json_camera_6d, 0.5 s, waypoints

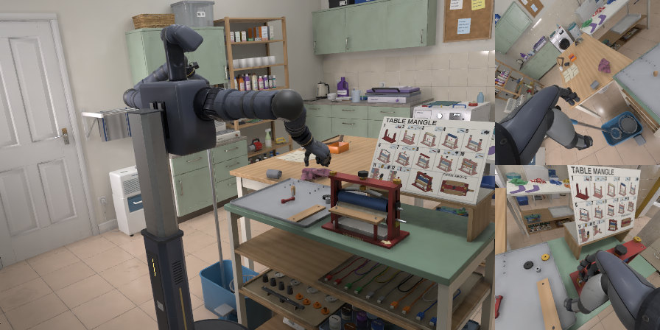R 281 -5 1618, 0 73 68, 100 3 -4, 42, tips 15 8 124, 15 86 125, 6 44 74, -10 40 66, -22 39 60. L -226 -344 2065, 8 96 27, -74 24 -63, 75, tips 15 -2 125, 24 -92 125, 6 -92 126, -10 -40 66, -21 -40 59. Base. Camera 701, -8 -96 -26
{"right": {"position": [0.281, -0.005, 1.618], "rotation": [0.047, -0.677, 0.734, 0.999, 0.030, -0.037], "gripper": 0.042, "thumb": [0.015, 0.008, 0.124], "index": [0.015, 0.086, 0.125], "middle": [0.006, 0.044, 0.074], "ring": [-0.010, 0.040, 0.066], "little": [-0.022, 0.039, 0.060]}, "left": {"position": [-0.226, -0.344, 2.065], "rotation": [0.672, 0.145, -0.727, -0.737, 0.237, -0.634], "gripper": 0.075, "thumb": [0.015, -0.002, 0.125], "index": [0.024, -0.092, 0.125], "middle": [0.006, -0.092, 0.126], "ring": [-0.010, -0.040, 0.066], "little": [-0.021, -0.040, 0.059]}, "base": [0.000, 0.000, 0.000]}

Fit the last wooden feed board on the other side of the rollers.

{"right": {"position": [0.255, 0.081, 1.708], "rotation": [0.555, -0.501, 0.664, 0.825, 0.230, -0.516], "gripper": 0.042, "thumb": [0.015, 0.008, 0.124], "index": [0.015, 0.086, 0.125], "middle": [0.006, 0.043, 0.074], "ring": [-0.010, 0.040, 0.066], "little": [-0.021, 0.039, 0.060]}, "left": {"position": [-0.226, -0.344, 2.065], "rotation": [0.672, 0.145, -0.727, -0.737, 0.237, -0.633], "gripper": 0.075, "thumb": [0.015, -0.002, 0.125], "index": [0.024, -0.092, 0.125], "middle": [0.006, -0.092, 0.126], "ring": [-0.010, -0.040, 0.066], "little": [-0.021, -0.040, 0.059]}, "base": [0.000, 0.000, 0.000]}
